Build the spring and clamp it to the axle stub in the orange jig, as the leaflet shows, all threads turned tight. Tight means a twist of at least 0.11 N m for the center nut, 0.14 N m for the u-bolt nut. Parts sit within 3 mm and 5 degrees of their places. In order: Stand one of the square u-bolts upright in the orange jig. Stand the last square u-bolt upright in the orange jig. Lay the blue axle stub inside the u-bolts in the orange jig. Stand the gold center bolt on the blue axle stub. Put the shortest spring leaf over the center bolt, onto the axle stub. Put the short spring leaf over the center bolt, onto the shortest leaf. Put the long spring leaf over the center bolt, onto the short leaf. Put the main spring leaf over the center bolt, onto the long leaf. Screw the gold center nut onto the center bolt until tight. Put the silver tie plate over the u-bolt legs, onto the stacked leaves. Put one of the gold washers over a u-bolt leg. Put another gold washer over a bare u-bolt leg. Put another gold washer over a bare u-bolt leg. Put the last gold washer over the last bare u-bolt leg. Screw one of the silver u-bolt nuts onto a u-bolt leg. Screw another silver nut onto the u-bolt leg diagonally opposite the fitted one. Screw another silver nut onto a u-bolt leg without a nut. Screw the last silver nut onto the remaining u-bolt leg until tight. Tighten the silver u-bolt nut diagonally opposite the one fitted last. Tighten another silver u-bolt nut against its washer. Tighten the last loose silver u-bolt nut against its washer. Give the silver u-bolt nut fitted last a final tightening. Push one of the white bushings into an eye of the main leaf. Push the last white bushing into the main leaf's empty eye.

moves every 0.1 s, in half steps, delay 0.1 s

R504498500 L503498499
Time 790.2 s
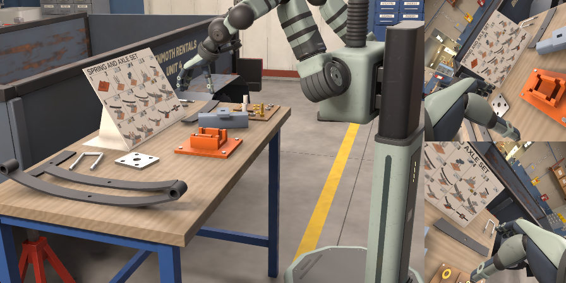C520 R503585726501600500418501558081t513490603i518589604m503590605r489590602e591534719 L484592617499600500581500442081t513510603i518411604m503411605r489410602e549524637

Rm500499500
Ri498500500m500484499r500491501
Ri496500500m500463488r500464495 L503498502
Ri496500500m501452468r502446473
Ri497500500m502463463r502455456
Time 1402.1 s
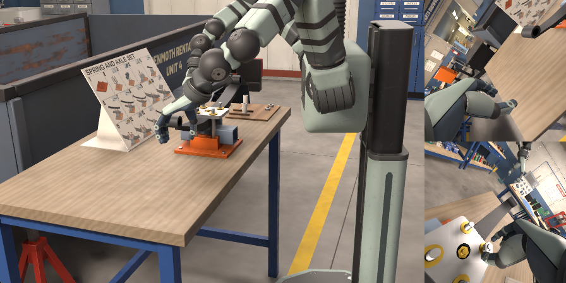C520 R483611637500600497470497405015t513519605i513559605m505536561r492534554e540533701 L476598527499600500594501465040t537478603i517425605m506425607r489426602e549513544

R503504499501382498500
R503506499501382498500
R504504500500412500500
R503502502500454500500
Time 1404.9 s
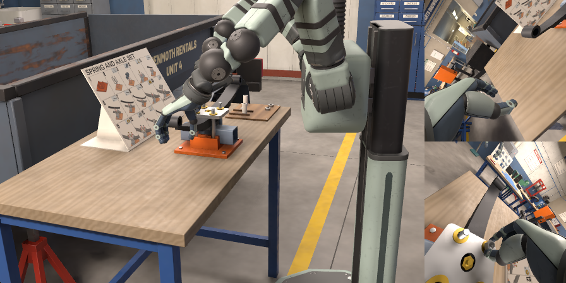C520 R482613638499600498426497433005t511527604i515552605m505536555r492534550e542530701 L476598527499600500594501465040t537478603i517425605m506425607r489426602e549513544

R501498498500606500500t506519493m500501498r500501498
R501498498500606500500
R501498498502606501500
R499498497502606501500
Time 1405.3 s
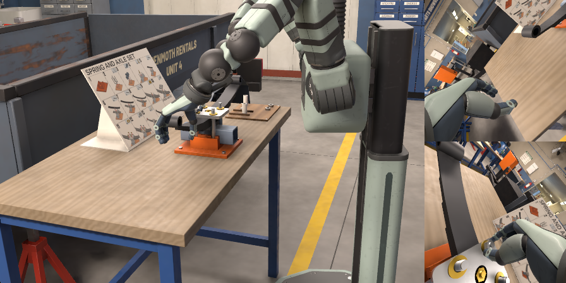C520 R482613638498600500400498503006t512527605i515552605m505537553r492535548e544520679 L476598526499600500594501465040t537478603i517425605m506425607r489426602e549513544

R499498497500606500500r500501499
R501498498500600500500
R502498497500564500500
R502498497500526500500
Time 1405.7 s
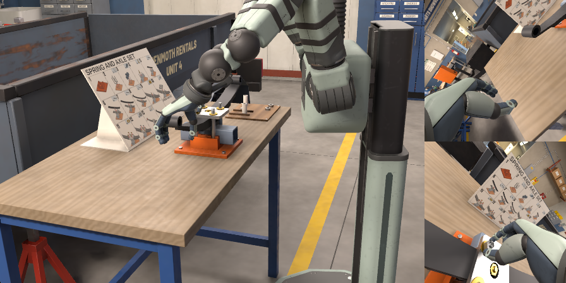C520 R482613638498600503427497568006t513527605i515552605m505537553r492536547e541521653 L476598526499600500594501465040t537478603i517425605m506425607r489426602e549513544

hold
hold
R501498498500498500500t504515495i501486495
R501496498500496500500t501505499i500495499
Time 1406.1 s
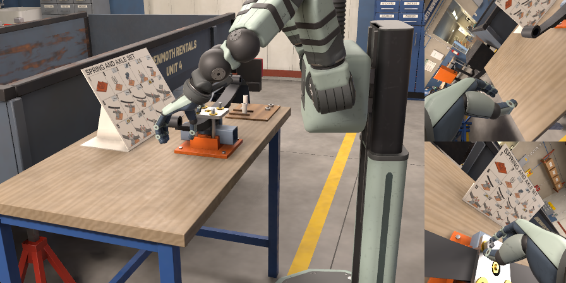C520 R482613638498600503431496572006t513527605i515552605m505537553r492536547e540522649 L476598527499600500594501465040t537478603i517425605m506425607r489426602e549513544

R503494499500494500500t500499500i500501500
R502492501498484499500
R502492501498444499500t500499500e510484559
R502492504500406500500t500499500i500500499e516478605
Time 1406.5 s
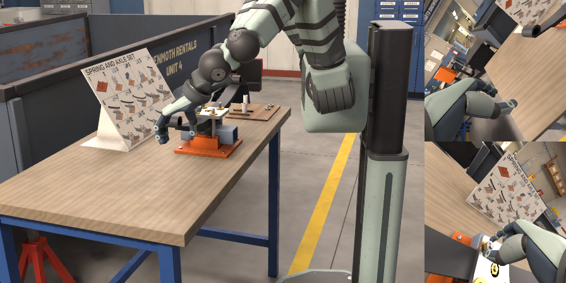C520 R482612637498600503423497564009t512525605i514555606m505537553r492536547e541521651 L476598526499600500594501465040t537478603i517425605m506425607r489426602e549513544

R504494505500388500500t500497500i500502500
R504498505498388499500t500494500i500506500m500499503r500499502
R503500502498390499500t500494499i499506500m500499506r500498505
R502500501500390500500t501497500i499503500m500499507r500498506
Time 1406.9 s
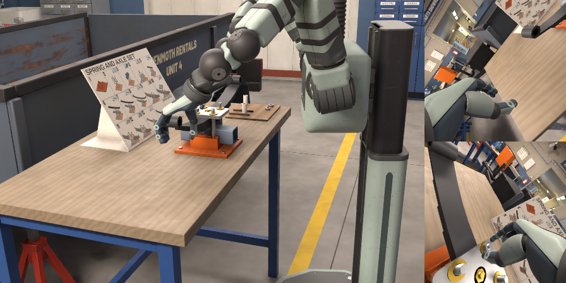C520 R482612638498600500401498489014t512521605i514558606m505537554r492535547e544519677 L476598527499600500594501465040t537478603i517425605m506425607r489426602e549513544

R502500501499388502500t500499500r500499505
R502500501499384502500i499499500m500500504r500500504
R501498503499382502500t500501500r500500503
R501498503499382502500
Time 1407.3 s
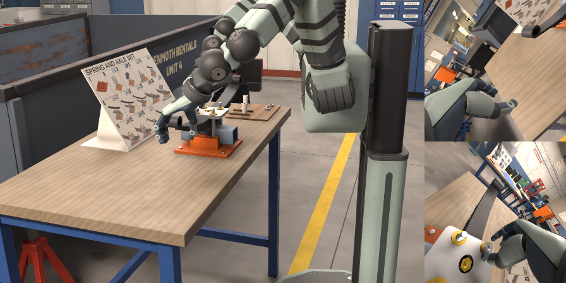C520 R482612637499600497441497420016t512519605i513560605m505536561r492534554e543529700 L476598527499600500594501465040t537478603i517425605m506425607r489426602e549513544

R502500501500382500500
R503502499500380500500
R503504499500380500500
R503506499500382500500
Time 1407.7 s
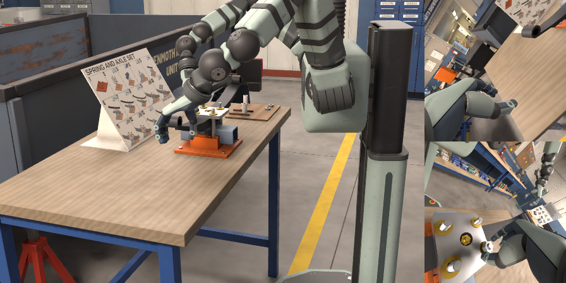C520 R482612637502600496523496403016t513519605i513559605m505536562r492534555e533536696 L476598527499600500594501465040t537478603i517425605m506425607r489426602e549513544

R504504500500412500500
R504502500500454500500
R505500503500484500500
hold
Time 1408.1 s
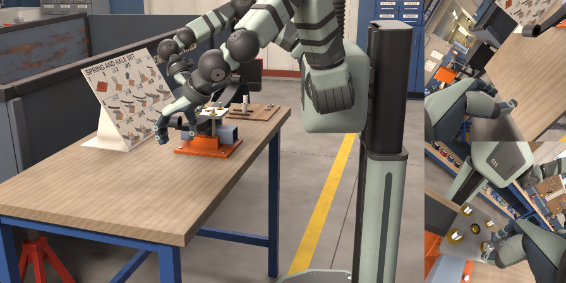C520 R482613637504600497568495427016t513519605i513559605m505536562r492534555e523540683 L476598526499600500594501465040t537478603i517425605m506425607r489426602e549513544

R502500504500500500500
hold
hold
R503498499
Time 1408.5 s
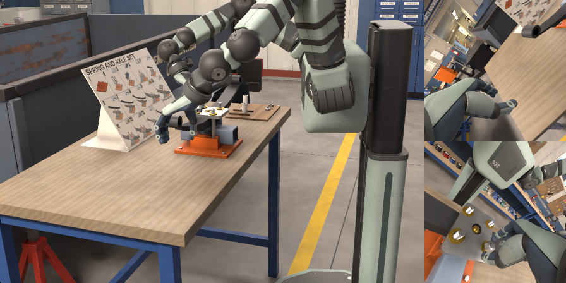C520 R482613637504600497570495428016t513519605i513559605m505536562r492534555e523540683 L476598526499600500594501465040t537478603i517425605m506425607r489426602e549513544

hold
hold
R503500502500482500500t500503500i500497500
R502500501500466500500t500505500i500495500
R503500499500474500500t500505500i500495500
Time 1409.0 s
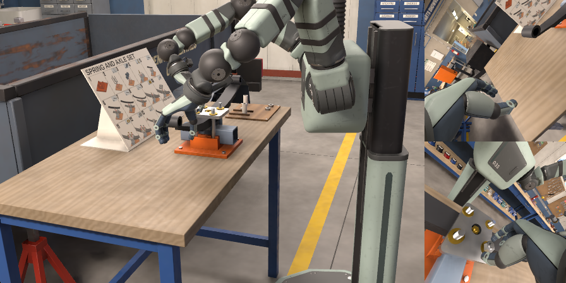C520 R482613637504600497570495429016t513519605i513559605m505536562r492534555e523540681 L476598526499600500594501465040t537478603i517425605m506425607r489426602e549513544

Rt500505500i500495500
Rt500504500i500494500
R503498502499502502500t500501500i500494500
R502498501500510500500t500504499i500495499
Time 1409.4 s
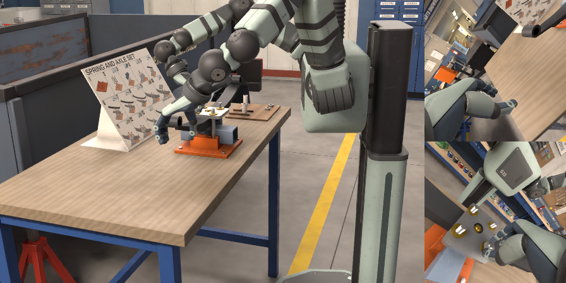C520 R482613637504600498580495440008t513525605i513554606m505536562r492534555e521541679 L476598526499600500594501465040t537478603i517425605m506425607r489426602e549513544

R502500501500524500500t501512496i502489496m500500499r500500498
R503500502500556500500t502520493i503484493m500500497
R503500502500590500500t503520493i503484493r500500497e540484578
R503500502500606500500t503521493i503483493m500500497
